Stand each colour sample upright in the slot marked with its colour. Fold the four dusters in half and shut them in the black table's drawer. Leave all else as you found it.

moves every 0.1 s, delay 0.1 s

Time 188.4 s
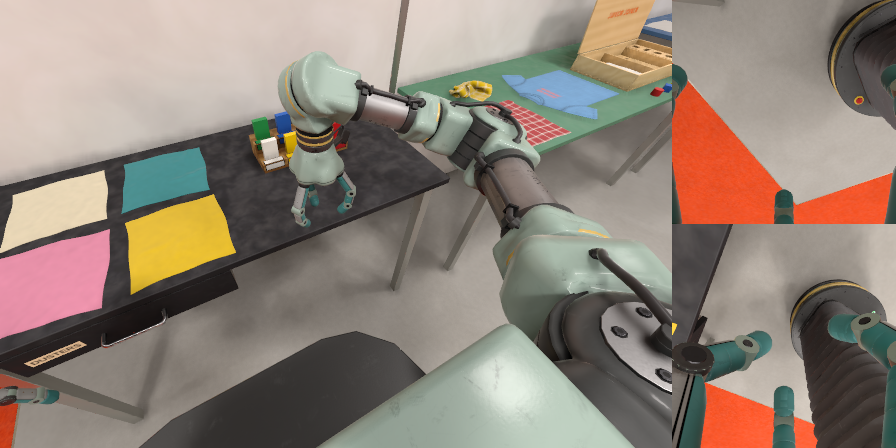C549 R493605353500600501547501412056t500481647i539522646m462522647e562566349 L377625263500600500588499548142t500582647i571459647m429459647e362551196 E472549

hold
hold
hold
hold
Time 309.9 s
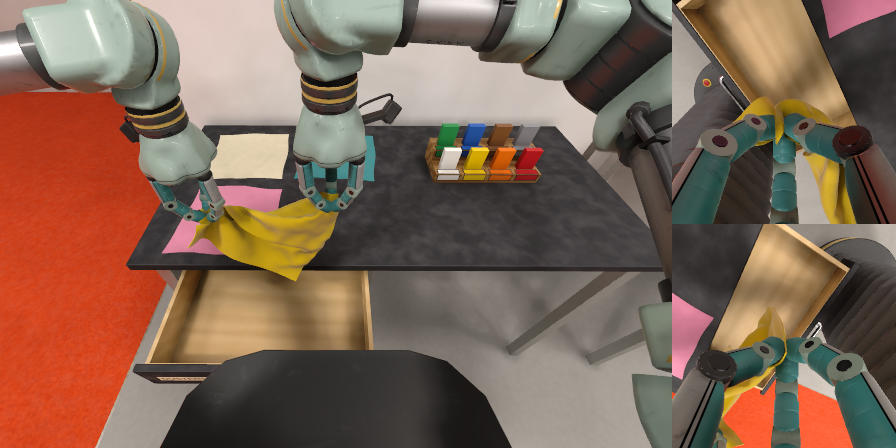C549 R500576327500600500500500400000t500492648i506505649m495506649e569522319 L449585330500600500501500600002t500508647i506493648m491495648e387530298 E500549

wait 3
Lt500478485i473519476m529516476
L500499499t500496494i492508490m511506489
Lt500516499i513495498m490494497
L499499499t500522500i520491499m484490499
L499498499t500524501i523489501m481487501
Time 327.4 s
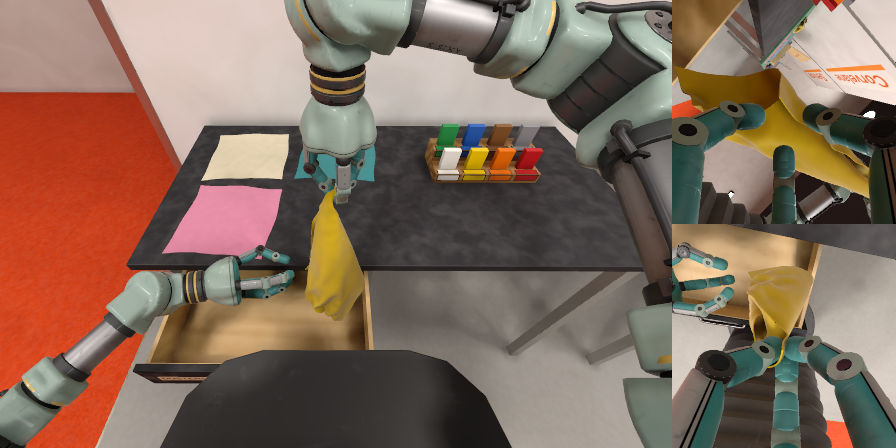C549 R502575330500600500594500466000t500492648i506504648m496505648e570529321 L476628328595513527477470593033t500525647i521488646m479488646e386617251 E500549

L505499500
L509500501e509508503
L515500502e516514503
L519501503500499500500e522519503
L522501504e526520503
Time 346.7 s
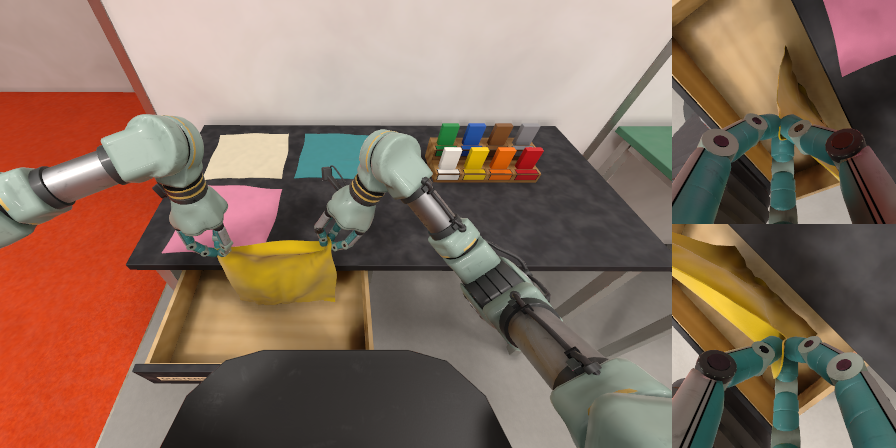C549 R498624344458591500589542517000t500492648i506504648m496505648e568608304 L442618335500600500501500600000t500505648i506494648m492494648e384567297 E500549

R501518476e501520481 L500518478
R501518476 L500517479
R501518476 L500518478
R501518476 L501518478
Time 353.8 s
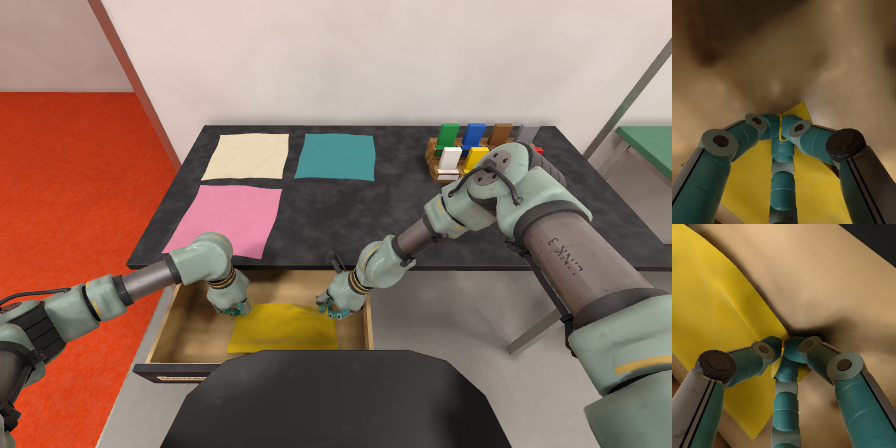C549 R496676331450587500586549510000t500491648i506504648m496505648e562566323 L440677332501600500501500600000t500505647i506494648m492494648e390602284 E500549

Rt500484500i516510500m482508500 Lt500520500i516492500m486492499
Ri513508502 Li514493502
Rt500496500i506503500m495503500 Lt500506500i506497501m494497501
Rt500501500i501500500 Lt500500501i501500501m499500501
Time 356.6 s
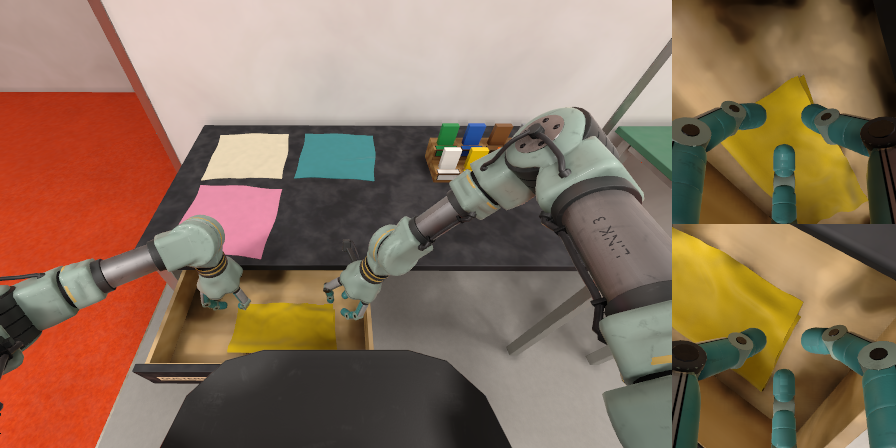C549 R505663330460592502591540489031t500476647i521512646m479512646e572553323 L440662331501600501501499600031t500524647i521488647m479488647e385594286 E500549

R508470498500521496500e528499494 L506471500506500501500
R508470499500521497500e525500494 L507471499506500501500
R508471500500521497500e520499495 L507471499507500500500
R508471500500521497500e513492496 L507471499507500500500e498492503
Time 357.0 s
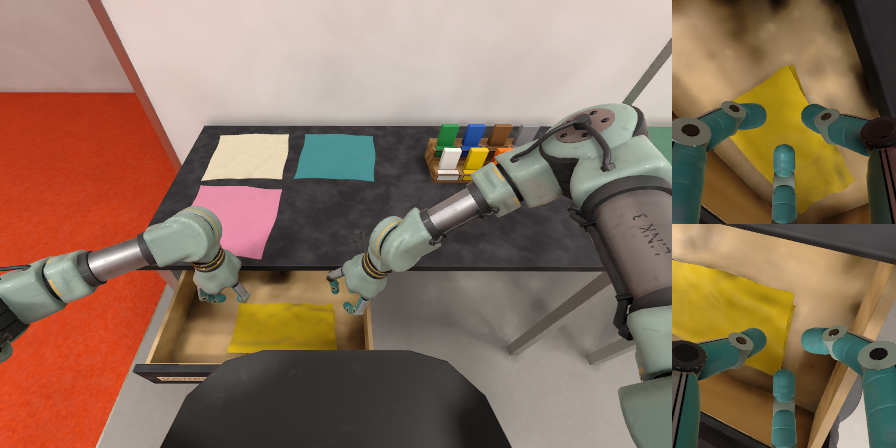C549 R508654330466594510588535468031t500476647i521512646m479512646e580552321 L441653331500600508501492600031t500524647i521488647m479488647e383590287 E500549

R508471500500521497500e506485498 L506472499506500500500e498492504
R507471500499520497500e500480499 L506473500506500500500
R506474499499519497500e496479500 L505476499505500500500
R505477499499516497500e496481500 L505479499505500500500
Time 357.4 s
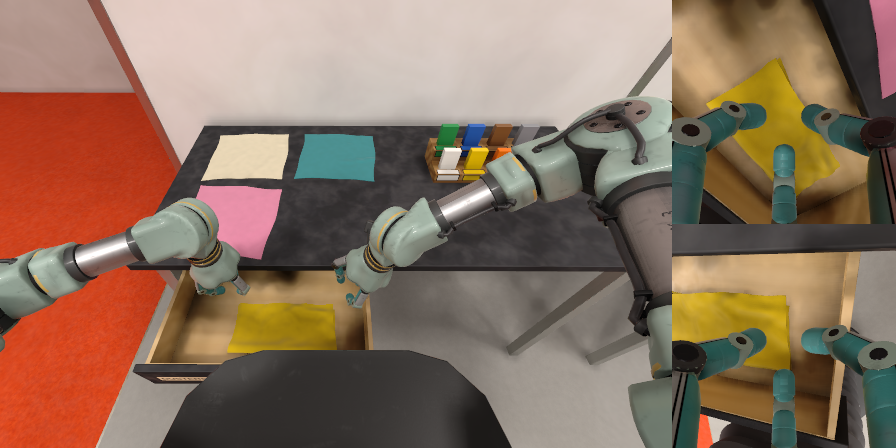C549 R510644331472595517579532448031t500476647i521512646m479512646e584548320 L443644331500599515501485599031t500524647i521488647m479488647e382587288 E500549

R504482499500513497500 L504483499504500500500
R504487499500509498500 L504487499503500500500
R503491499500506499500 L502491499
hold
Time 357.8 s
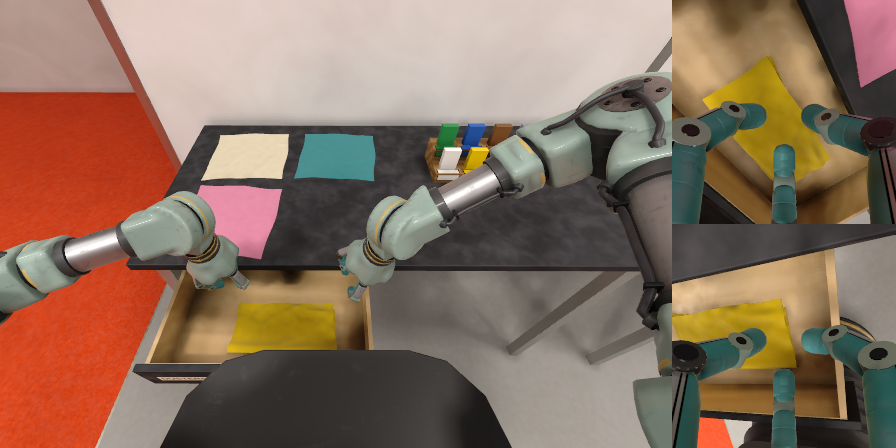C549 R512638331478595520570530435031t500476647i521512646m479512646e583542320 L444638331500598520501480598031t500524647i521488647m479488647e382584289 E500549

hold
hold
R502496501501502500500 L503496501502500500500
R503493504503505500500 L504492504503500500500
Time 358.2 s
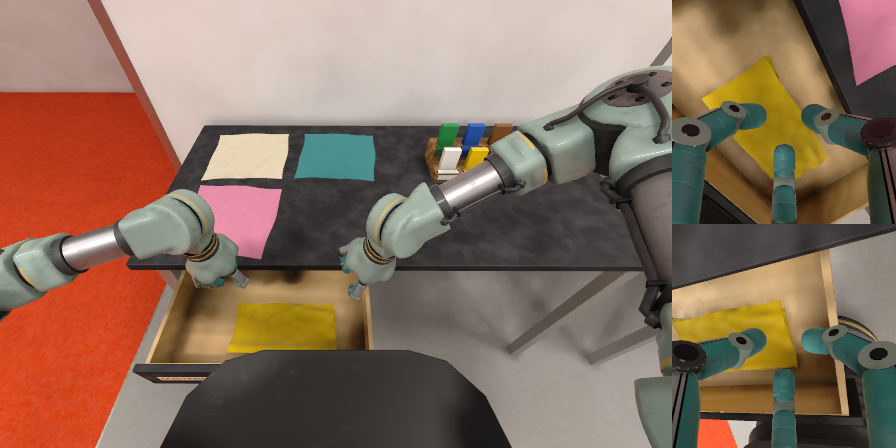C549 R512637331479596520569529434031t500476647i521512646m479512646e583541320 L445637331500598520501480598031t500524647i521488647m479488647e382584289 E500549

R505488508505509501500 L506487508506500500500
R507484511507513501500 L508484511507500500500
R509480513508516502500 L510480513509500500500
R510478515509518502500 L511478515510500500500
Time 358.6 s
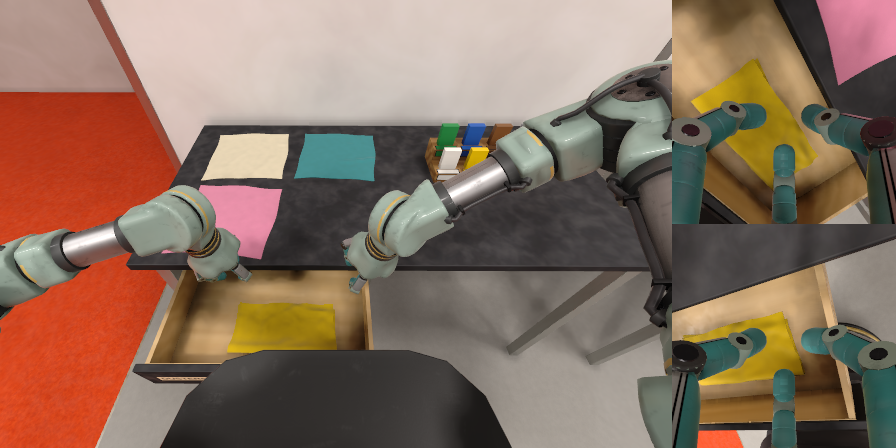C549 R514633334481594528561533428031t500476647i521512646m479512646e584540319 L446633334500596526501474596031t500524647i521488647m479488647e382583290 E500549

R510476518509520502500 L511476518511500500500
R510475521510520502500 L512476521512500500500
R510476526510520502500 L514476526512500500500
R510477531510518503500 L516476531513500500500
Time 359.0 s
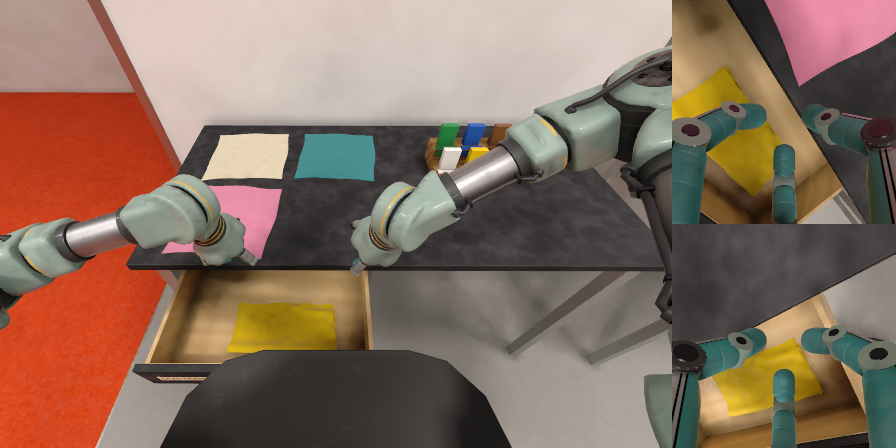C549 R517626341486590541544542421031t500476647i521512646m479512646e584536319 L450626341500593538501462593031t500524647i521488647m479488647e385581293 E500549

R510478539511517504500 L518477539513500500500
R510478544511516505500 L520477546514500500500
R510478549512516505500 L521478550514500500500
R509478551512515506500 L522478553515500500500
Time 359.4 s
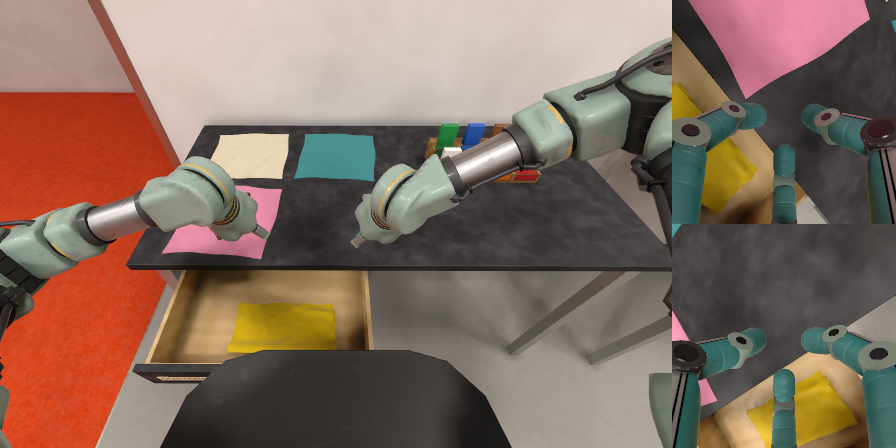C549 R520619354492584553526553420031t500476647i521512646m479512646e585533318 L455619355500586551501449586031t500524647i521488647m479488647e390581299 E500549

R509478552513515506500 L522478553515500500500
R509478552512515506500 L521478554515500500500
R508480553512514505500 L520480554515500500500e532508517
R507482554512512505500 L518482555514500500500
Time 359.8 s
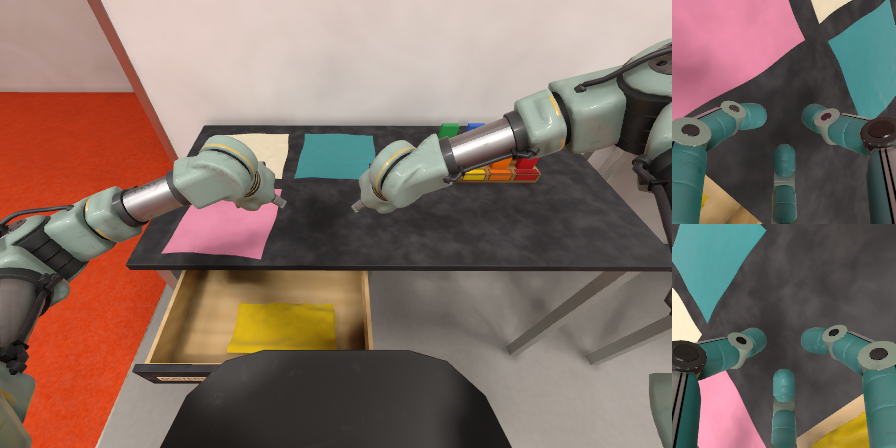C549 R523612371496576565509565425031t500476647i521512646m479512646e585533318 L462612373500577564500436577031t500524647i521488647m479488647e399582305 E500549

R505485555512508503500 L516485556513500500500
R504487556511504502500 L514487558512500500500
R503490557511501500500 L513490559511500500500
R503491558511500500500 L511491560511500500500
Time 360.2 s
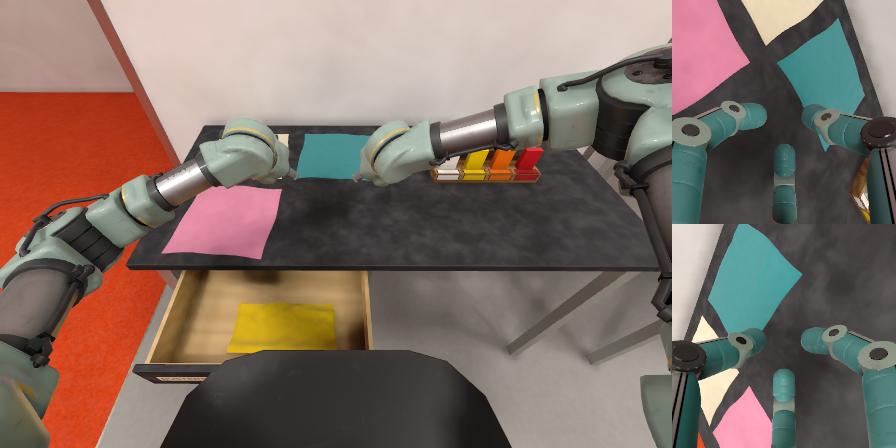C549 R525607390500567574500574433031t500476647i521512646m479512646e582536319 L467607392500567574500426567031t500524647i521488647m479488647e409583310 E500549

R503492558511500500500 L511492560511500500500
R502492558511500500500 L510492560511500500500
R502492557510500500500 L510493559511500500500
R502493555510500500500 L509492557511500500500
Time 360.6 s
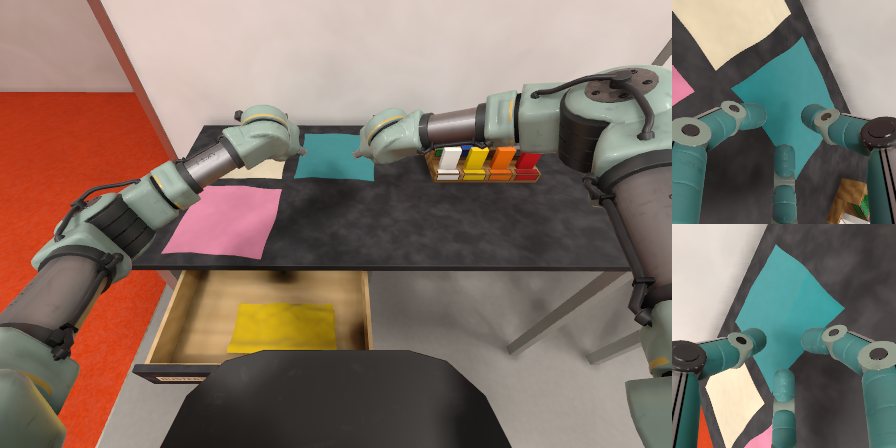C549 R526605410501558581500581442031t500476647i520512646m479512646e577541321 L471605412500559581500419559031t500524647i521488647m479488647e419581315 E500549

R502493549509500500500 L508493551510501500500
R501494542508499500500 L507493544509501500500
R500494533507499500500 L506495534507500500500
R500495524506500500500 L505495526505500500500
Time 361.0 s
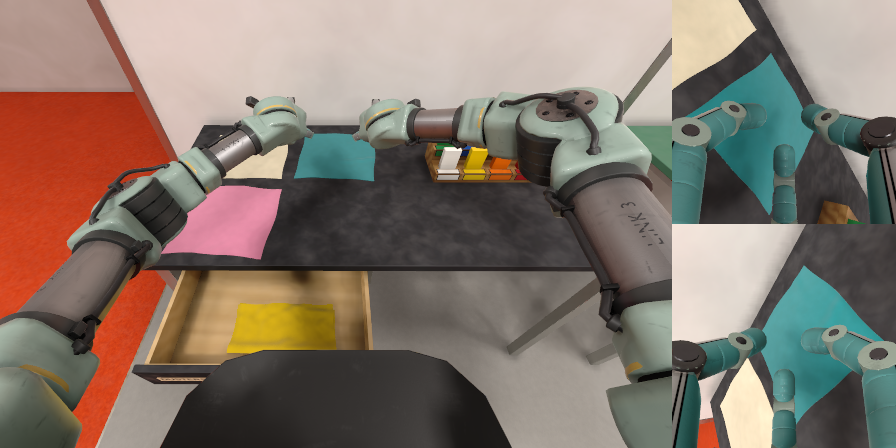C549 R526603426501551586500586449031t500476647i520512646m479512646e569548323 L474603429500550587501413550031t500524647i521488647m479488647e432577319 E500549

R500496514 L503496515
hold
hold
hold
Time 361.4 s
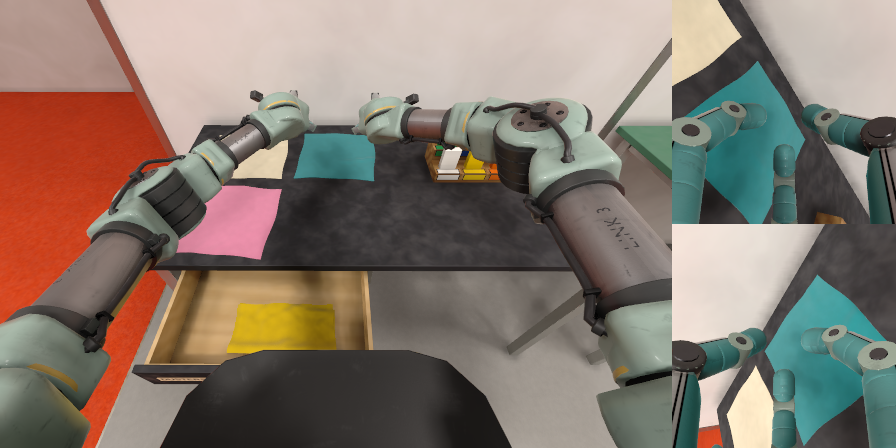C549 R526602432501547588500588453031t500476647i520512646m479512646e564551324 L475602435500547588501412547031t500524647i521488647m479488647e439574321 E500549

L500499497
hold
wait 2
R500499497 L499499496
hold
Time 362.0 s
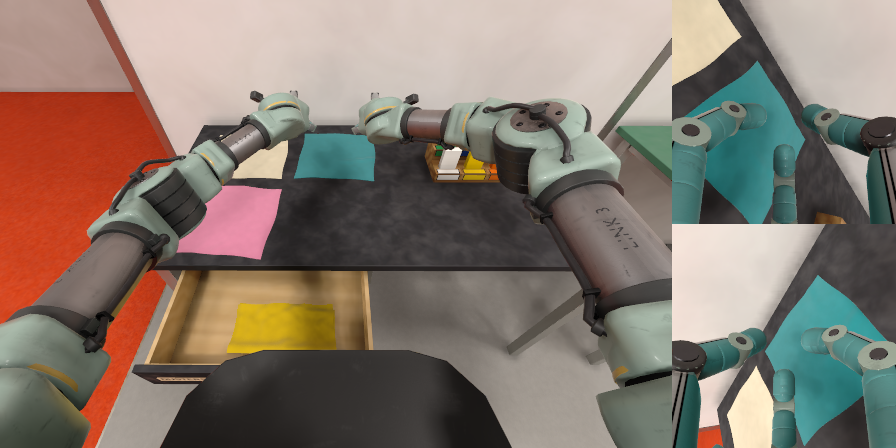C549 R526602432501547588500588453031t500476647i520512646m479512646e564552324 L475602435500547588501412547031t500524647i521488647m479488647e439574321 E500549

hold
hold
hold
R501500497 L500500498
R500504497e495507500 L500505498e506506501
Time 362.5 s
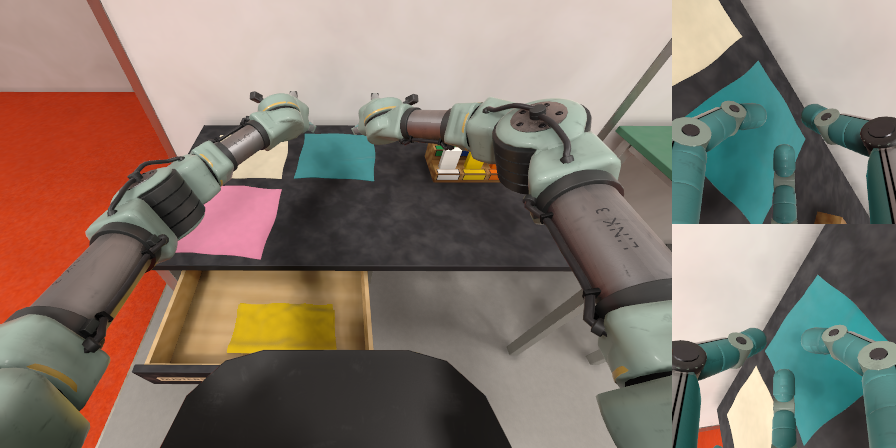C549 R526602432501547588500588453031t500476647i520512646m479512646e564552324 L475602435500547588501412547031t500524647i521488647m479488647e439574321 E500549

R500511497e495514500 L500511498e506513501
R500520498e494523500 L500520497e505522501
R500526498e495531500 L500526498e505527500
R500532498e495536500 L500532498e506531500
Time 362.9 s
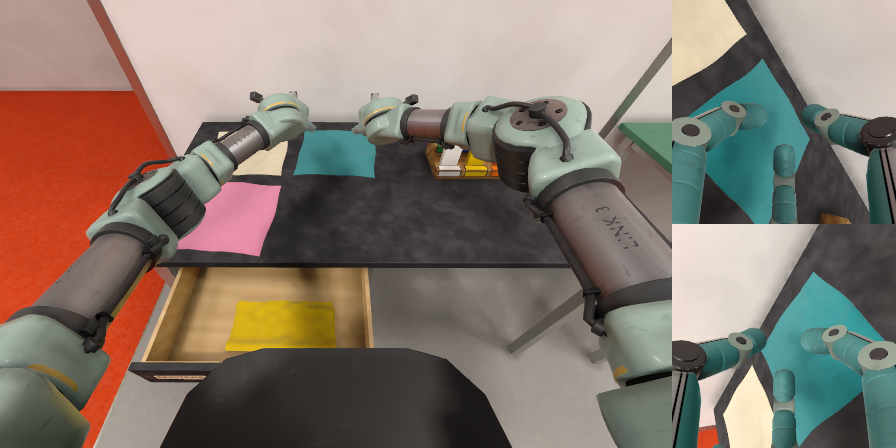C549 R526602432501547588500588453031t500476647i520512646m479512646e563550324 L475603435500547588501412547031t500524647i521488647m479488647e439573321 E500549

R500534498e495538500 L500534498e506532500
R501533498e495537500 L501533497e506532500
R501530498e496535500 L501529497e505530500
R500529497e496534500 L500528497e505529500
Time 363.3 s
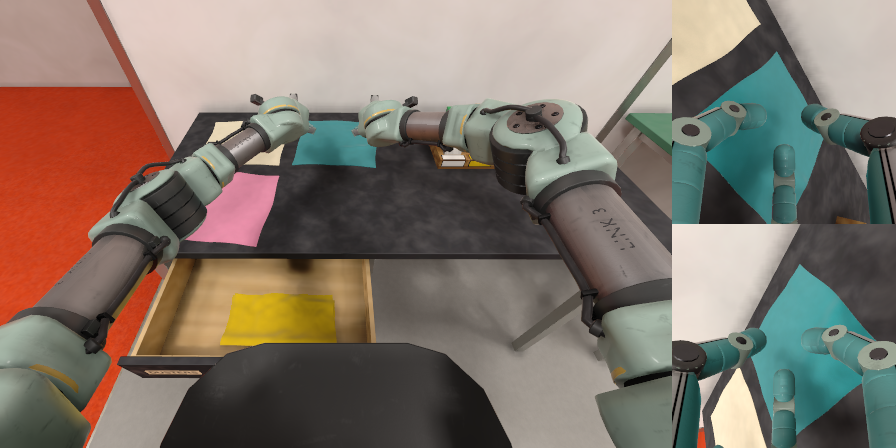C549 R526604432501547588500588453031t500476647i520512646m479512646e563551324 L475604435500547588501412547031t500524647i521488647m479488647e439574321 E500549

R500526497e496532500 L500525498e505527501
R500527497e496532500 L500526498e505527501
R500527498e496532500 L500526498e505527501
R501529498e496533500 L500528498e505529501
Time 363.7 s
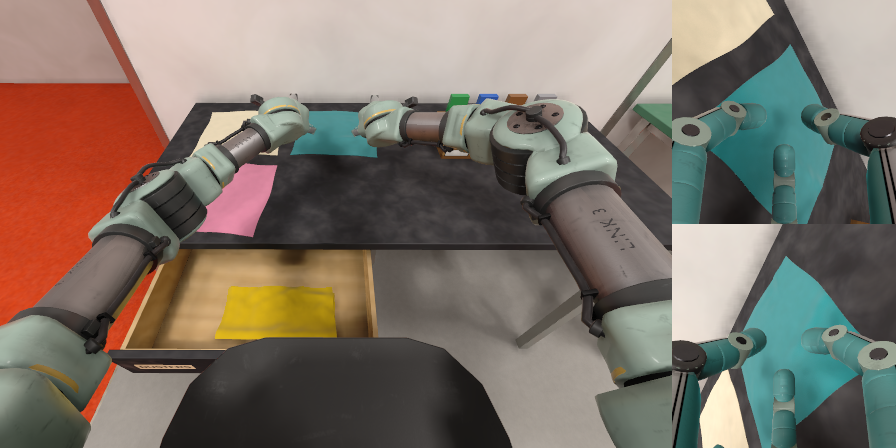C549 R526604432501547588500588453031t500476647i520512646m479512646e563551324 L475604435500547588501412547031t500524647i521488647m479488647e439574321 E500549

R500529498e496534500 L500528498e505529500
R500528498e496533500 L500528498e505529500
R500525498e497531500 L500525498e504528501
R500519498e497526500 L500519498e503524501
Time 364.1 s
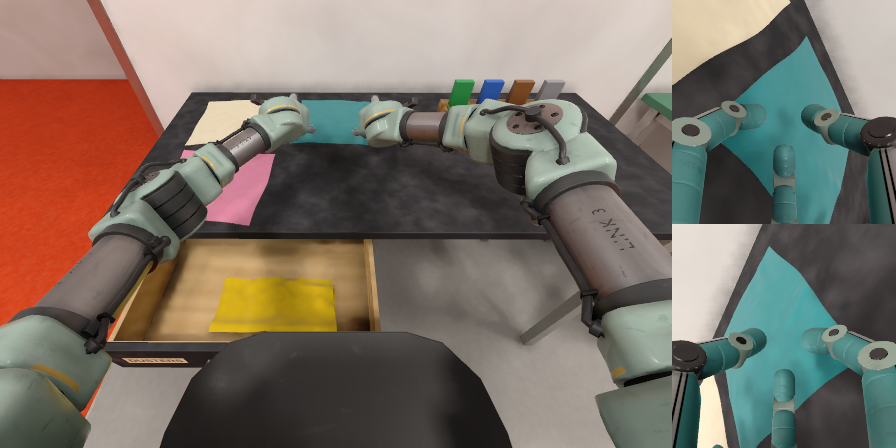C549 R526604432501547588500588453031t500476647i520512646m479512646e563551324 L475604435500547588501412547031t500524647i521488647m479488647e439574321 E500549

R500511498 L500511498
hold
hold
hold
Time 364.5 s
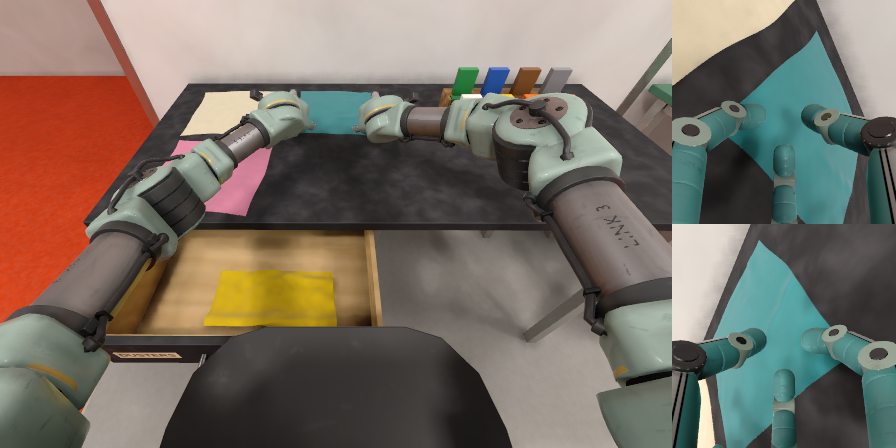C549 R526602432501547588500588453031t500476647i520512646m479512646e563550324 L475602435500547588501412547031t500524647i521488647m479488647e439574321 E500549

hold
hold
hold
R500502500 L500502499
R500504502 L500504501501500499500
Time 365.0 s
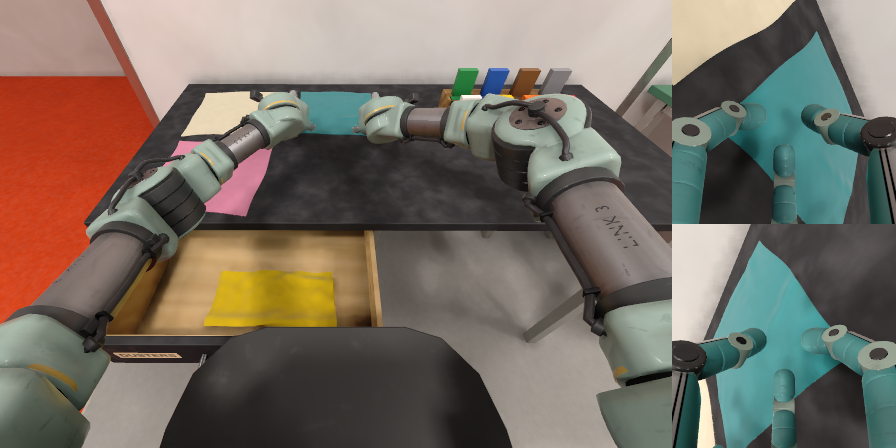C549 R526602432501547588500588453031t500476647i520512646m479512646e563550324 L475602435500547588501412547031t500524647i521488647m479488647e439574321 E500549

R500508505 L500508504
R500509507 L499509506
R500511507 L500510506
R500510506500499501500 L499509505
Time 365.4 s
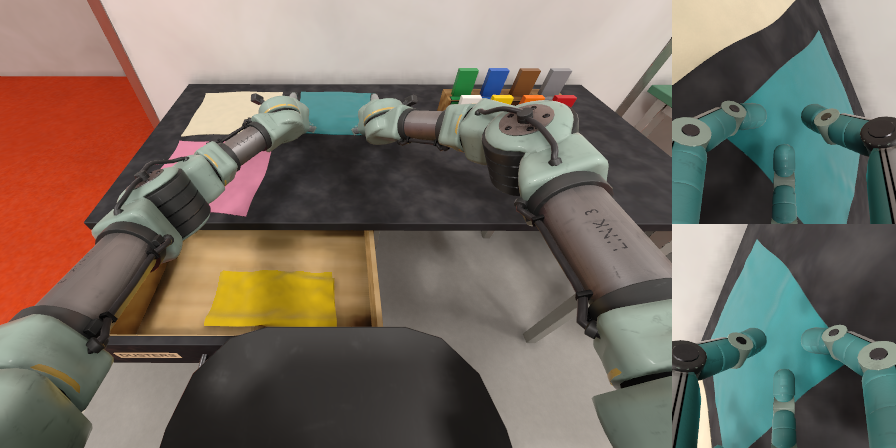C549 R526604434501547588500588453031t500476647i520512646m479512646e561553324 L475605437501547588500412547031t500524647i521488647m479488647e441574322 E500549

R500509504 L500509503
R501508502 L499508501
R500507500500500500500 L499506500
R500504498 L500505498
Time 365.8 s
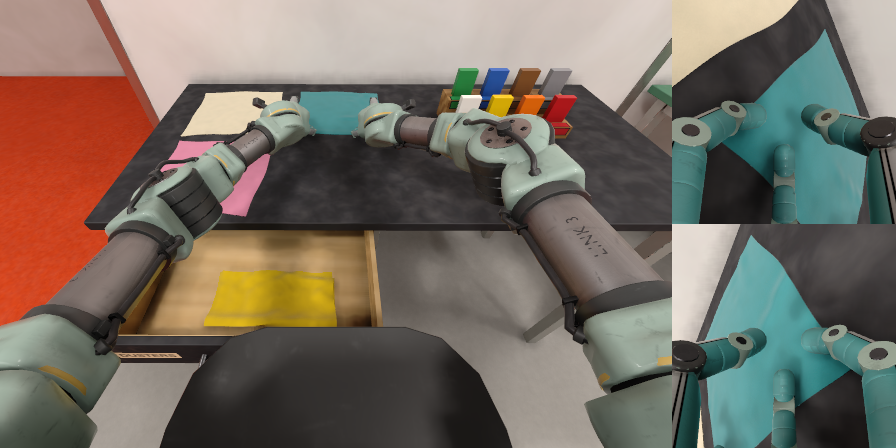C549 R526608436500547588500588453031t500476647i520512646m479512646e557557324 L474608439501546589500411546031t500524647i521488647m479488647e446574322 E500549

R500502497
Lm500499500
Rm500501501
Li499498500
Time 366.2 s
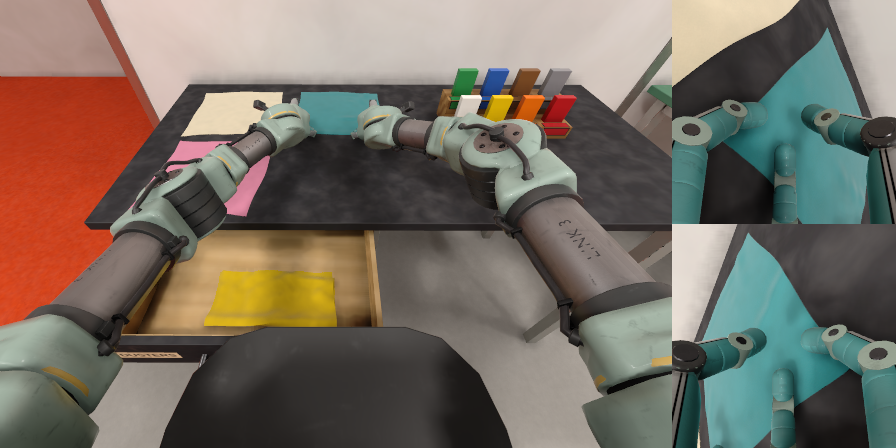C549 R526609437500547588500588453030t500476647i521511646m480511646e556558324 L475609440501546589500411546030t500524647i521490647m480490647e447574322 E500549

hold
Ri500501501 Lm499497500
R501500496 L500501496i499497499
R501500493i499502501 L500501493499500500500
R501500488m500503500 L500501487
R501500481499500500500 L499501480m499496501
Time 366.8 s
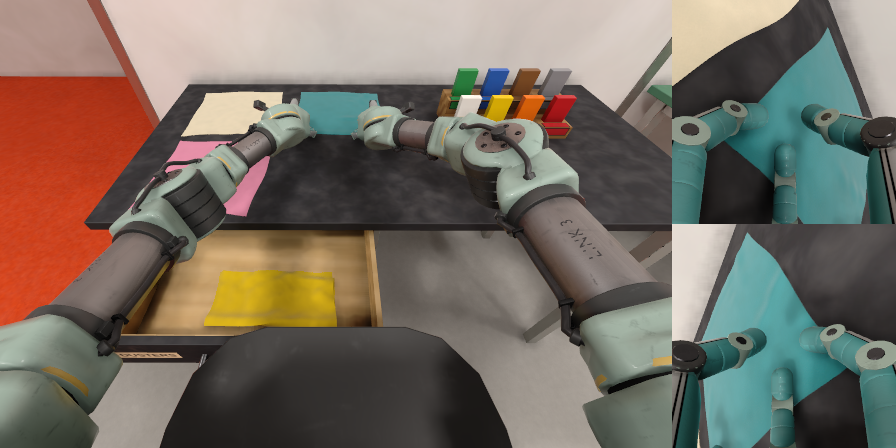C549 R526609436500547588500588453030t500476647i520510647m480510647e556558324 L475609439501547588500412547030t500524647i520490646m480490646e447575322 E500549

R500500474498500500500i500503500 L499500473498500500500i500496501
R500500468497500500500i501504500m500504501 L499500467m499495501
R500500464 L500500463497500500500i500495501
R500500462497500500500i501504500m499504501 L500501461497500500500
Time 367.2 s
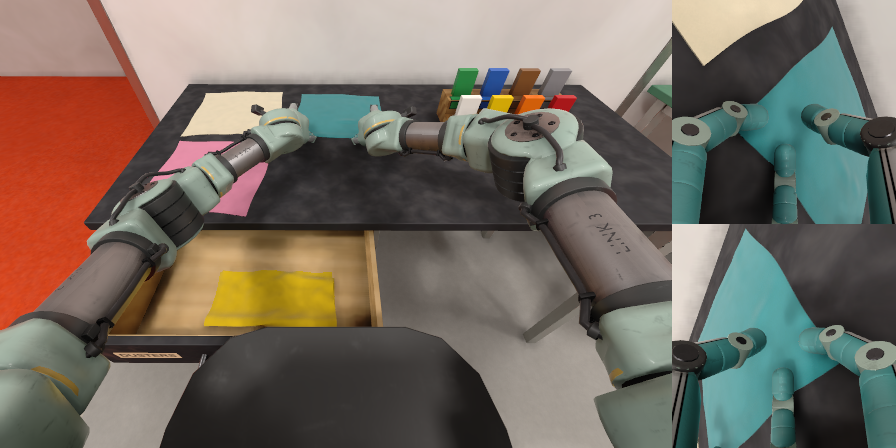C549 R526609429500548587500587452029t500476647i520510646m480510646e564555324 L474609431501548588500412548030t500524647i520489646m480489646e437579320 E500549

R500500462497500500500i501505501 L499501461497500500500i500496501m499495501
R500500462497500500500m499505501 L499501461497500500500i501495501
R500500465497500500500e517491496 L499501464497500500500
R500500468e513491497 L500501467497500500500
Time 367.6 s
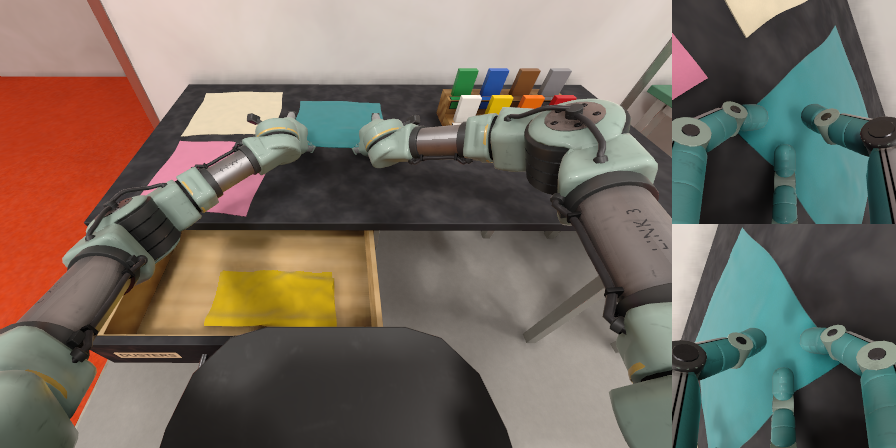C549 R526609417500551586500586449030t500476647i520511646m480511647e573551323 L474609420501550587500413550030t500524647i520489646m479489646e427583317 E500549

R500500473498500500500m499505500e509493498 L500501473i501495502m500495501
R500501478498500500500 L500501478498500500500
R500501485i501505500 L500502484
R500501491 L500502489i501495501
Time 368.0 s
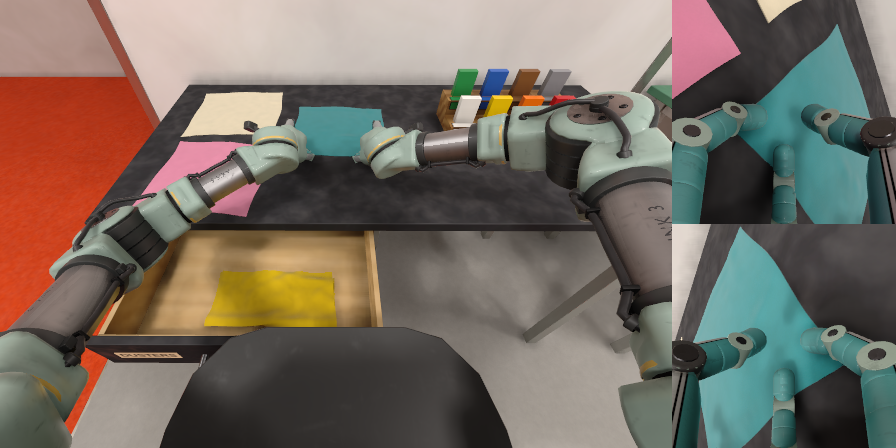C549 R526609410500552585500585448030t500476647i520511647m480512646e577548322 L474609412501552586500414552030t500524647i520489647m480488647e422586314 E500549

Ri501505501 Li502495501
hold
Ri501505501m498505501
Lm499495501
R500500497 L499501498i502494500
R500497498i502505501m498505502 L499498499
R500494500 L500494501
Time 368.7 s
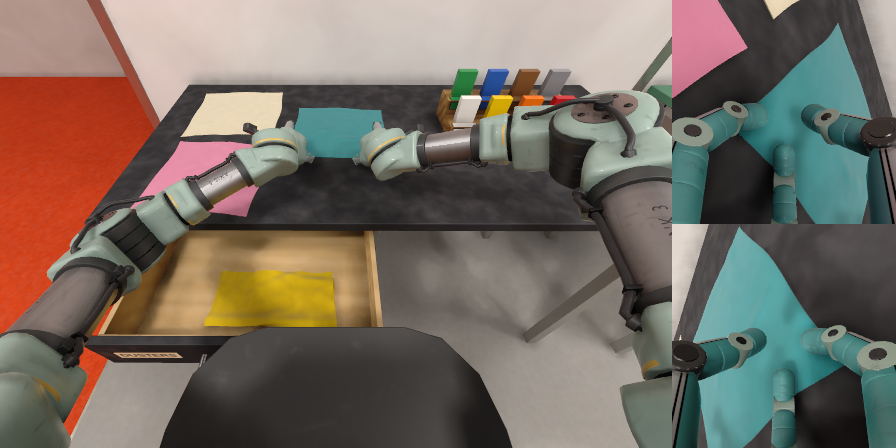C549 R526609409500552585500585448030t500476647i520511646m480512646e578548322 L474609410501552586500414552030t500524647i520489647m480489647e421587314 E500549

R500493505 L500493506
R499493510 L501494511
R499495514i501501501m499501501 L501496516m499498500
R499497516i499497500m500498500 L501498517i500503500m500503499
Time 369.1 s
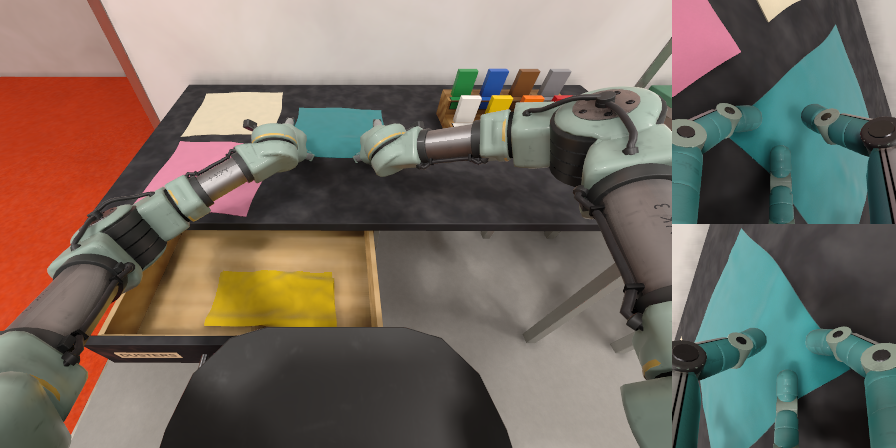C549 R526608410500553585499585447035t500476647i521516647m479516648e578547322 L474608412501552585500415552035t500524647i521484647m479484647e422586315 E500549

R500501513m501496499 L501500514i499504500m500504499
R500504509i499496499 L500503510i499504500
R500506504 L501505504
R500506500 L501506501
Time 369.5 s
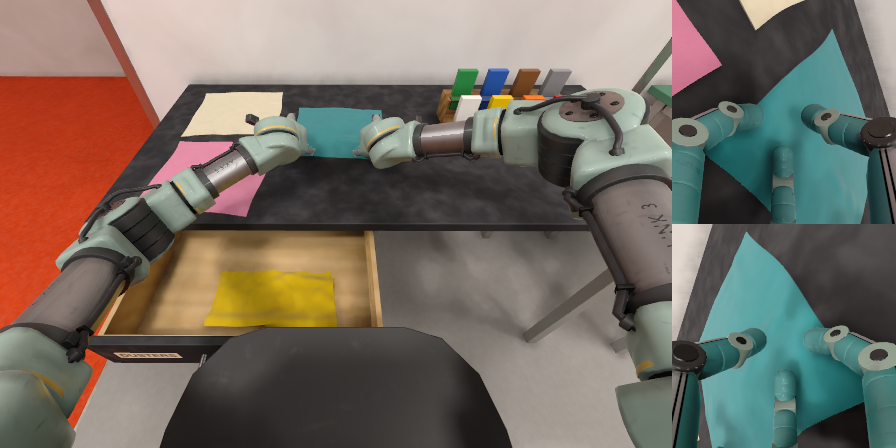C549 R526608415500553585500585447033t500476647i521513647m479513647e575548322 L475608417501553585500415553032t500524647i521487647m479487647e425584316 E500549

R500504496 L501504496
R500503492499500500500 L500503492499500500500
R500502486 L500503486
R500501479498500500500i500503501m501503500 L500502479498500500500i499497500
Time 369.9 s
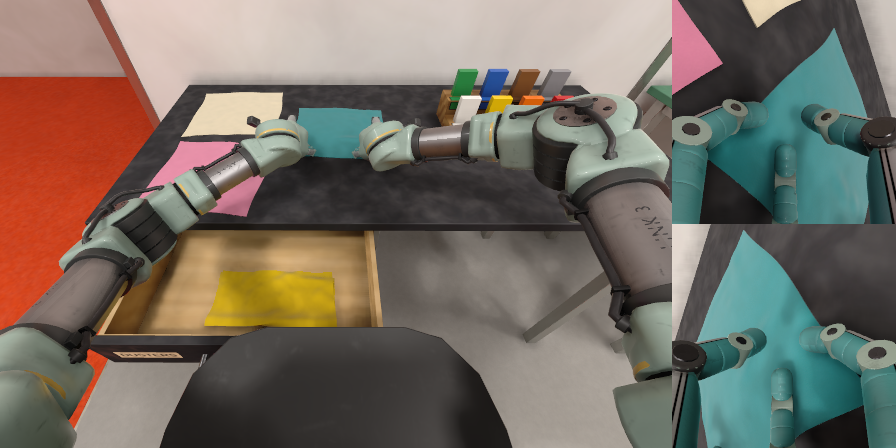C549 R526610415500553585500585447030t500476647i521509646m479510647e575549323 L475610417501552585500415552030t500524647i521491647m479490646e426584316 E500549

R500500471498500500500 L500501470498500500500
R500500465497500500500i500505501m500505500 L500501464497500500500i500495500m500496501
R500500461497500500500i500506501 L499501459497500500500i500494501m500495501
R500500459497500500500m500505501 L500501457497500500500
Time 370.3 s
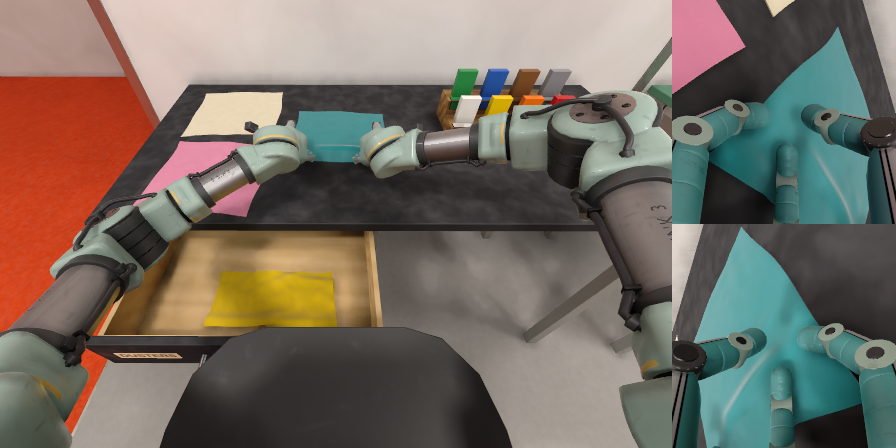C549 R526610408500554584500584446029t500476647i520509646m480509646e578548321 L475610410501554584500416554029t500524647i520491646m479491646e422587314 E500549

R500501458497500500500i500506501m500505501 L499501456496500500500i500494501m501494501
R500501458496500500500m500505501 L500502456i501493501
R501501458496500500500i501506501 L500502456496500500500m500494501
R500501458496500500500i501507501e507492497 L500502456496500500500i501493501m500494501
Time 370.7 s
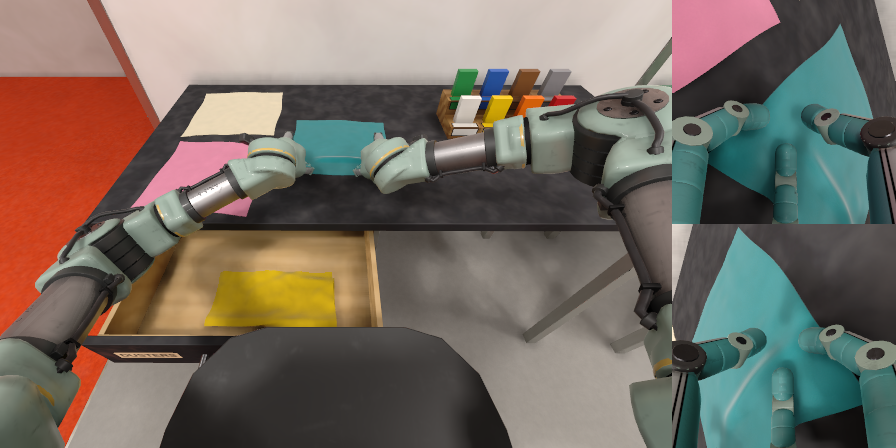C549 R525610395500556583500583444029t500476647i520510646m480510646e583546320 L475610397501556583500417556029t500524647i519490646m480490646e416590311 E500549

R501501458496500500500m499506501e507493497 L500502457496500500500m500493501
R500502459i501507501 L500502458496500500500i502492502
R500502462497500500500i501507501 L500502462
R500502467497500500500 L499502466497500501500i502492502m499493501
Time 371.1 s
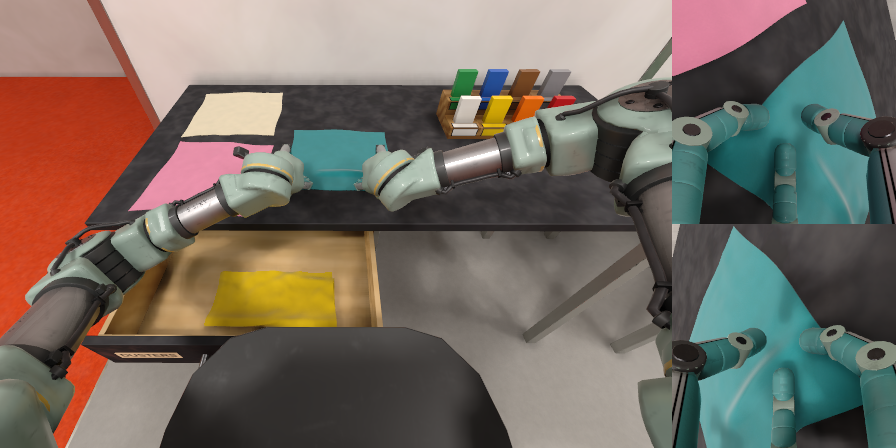C549 R526610383500559581499581441030t500476647i520511646m480511646e586543319 L475610384501558581500419558029t500524647i519490646m480490647e413593307 E500549

R501502473 L500503472497500501500m499493501
R501502479497500499500i502508501 L500503478i502491501
R501502485m499506501 L500503485
L500503491498500500500m499492501
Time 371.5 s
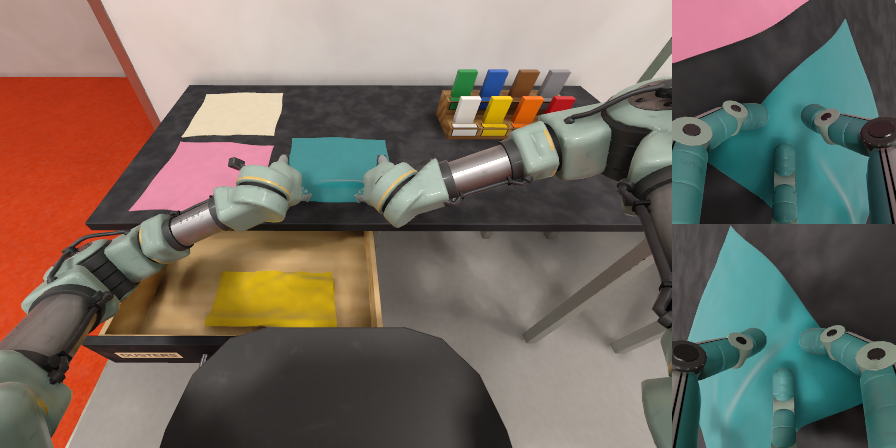C549 R525610374500560580500580440030t500476647i520511646m480511646e588543318 L475610375501560580500420560030t500524647i520489647m480489647e411596306 E500549

hold
Lm499492501
Li502491502
Lm498492501
Ri502508502 Le499498501
Li502490502e494487505
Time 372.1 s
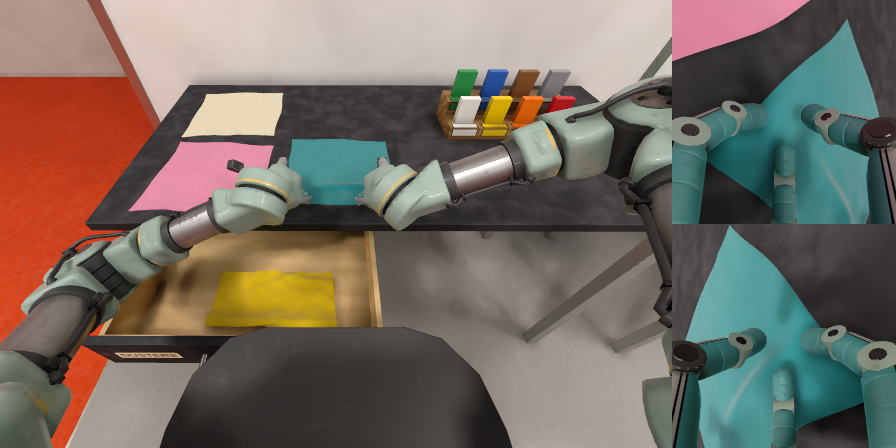C549 R525610373500561579500579439031t500476647i520511646m480511647e588542318 L474610374501560580500420560030t500524647i520489646m480489647e411596305 E500549

Lm498491501e490476509
Le488467511
L501504496e489464512
L501504496e491463511
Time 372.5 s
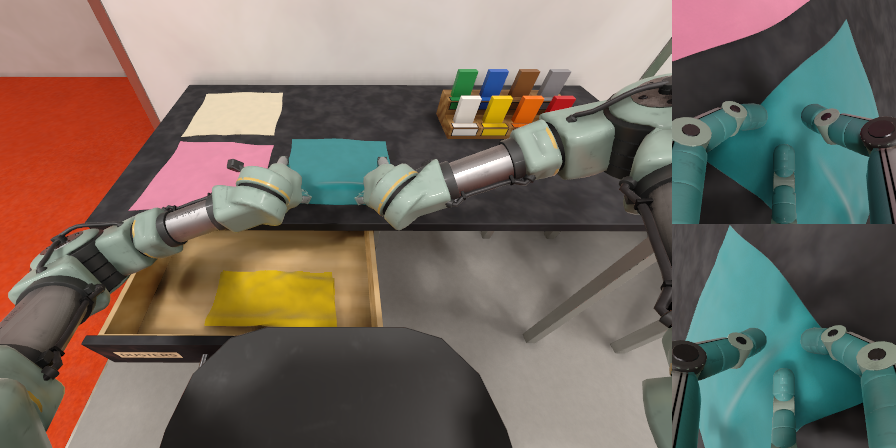C549 R525609373500561579500579439031t500476647i520511647m480512647e588542318 L474609374500560580500420560031t500524647i520489647m480488646e409590308 E500549

Le493465510
Ri502508501m499506501 Li502490501
hold
hold
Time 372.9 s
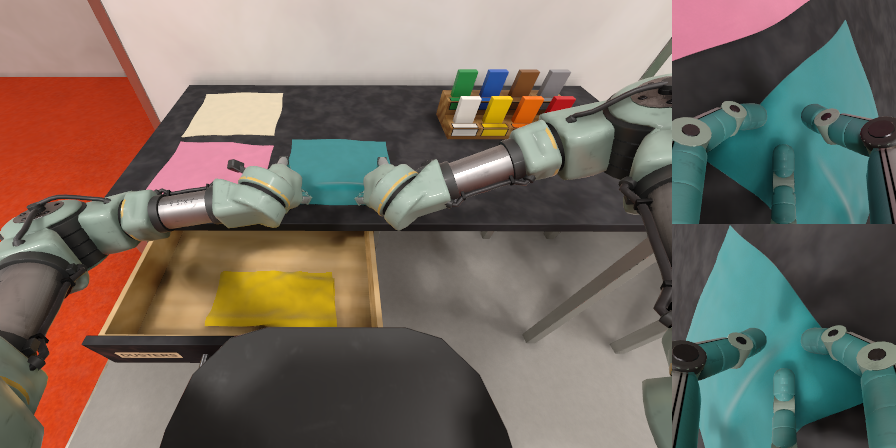C549 R525610373500561579500579439031t500476647i520512647m480512647e588542318 L475610374500560580500420560031t500524647i520488647m480488646e406578311 E500549

Ri503508501
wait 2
R501503494 L500504493
R501503491 L500504490m497492502
R501503486 L500504484498500500500
